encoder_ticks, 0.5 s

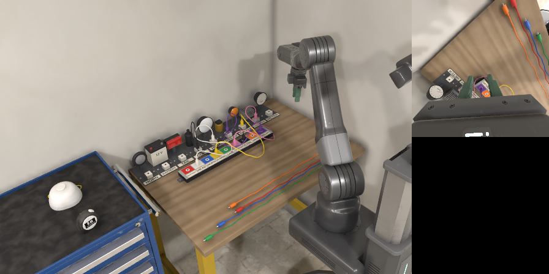R joints 27 46 60 4 73 -86, 578 -326 201, 4 5 -100, -84 54 0, 32. Torso joints 465. Base. Camera -547 873 1205, 68 -42 -59, -58 -81 -9
2359,2573,2734,2088,2877,1071,32,465,0,0,2048

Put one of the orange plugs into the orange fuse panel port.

2365,2480,2977,1855,2723,1029,32,465,0,0,2048
